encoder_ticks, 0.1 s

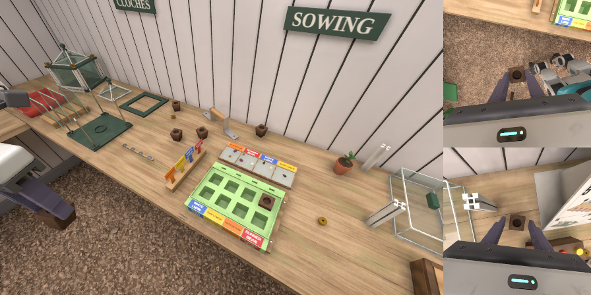R joints 116 95 -137 53 -80 56 4, 284 -815 55, 19 -20 -96, -73 -68 0, 64. L joints 130 83 -114 134 104 -98 40, 301 330 233, 0 0 -100, -19 -98 0, 43. Torso joints 390. Base. Head 0 46. Camera 151 0 560, 69 0 -72, 0 -100 0
3373,3134,484,2646,1139,2683,2094,64,3530,2991,749,3568,3235,930,2499,43,390,0,0,2048,2047,2571

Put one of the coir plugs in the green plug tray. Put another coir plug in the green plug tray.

3308,3118,500,2637,1186,2655,2084,64,3529,2991,748,3568,3235,931,2499,38,390,0,0,2048,2047,2571
